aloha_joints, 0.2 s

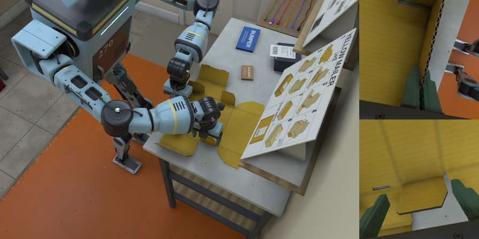R joints 98 17 -93 63 84 -79 -46, 586 -115 867, -1 1 -100, 100 6 -1, 90. L joints 98 15 -101 102 75 -68 3, 402 -25 859, 2 -17 -98, -100 -6 -1, 3. Torso joints 463. Base. Camera 825 -667 1951, -29 45 -84, 87 49 -4
[1.709, 0.264, -1.768, 1.776, 1.311, -1.195, 0.045, 0.02, 1.707, 0.291, -1.627, 1.106, 1.458, -1.386, -0.798, 0.82, 0.463, 0.000, 0.000, 0.000]

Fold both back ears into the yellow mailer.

[1.693, 0.263, -1.777, 1.760, 1.306, -1.183, 0.035, 0.00, 1.695, 0.317, -1.633, 1.165, 1.434, -1.369, -0.760, 0.82, 0.463, 0.000, 0.000, 0.000]
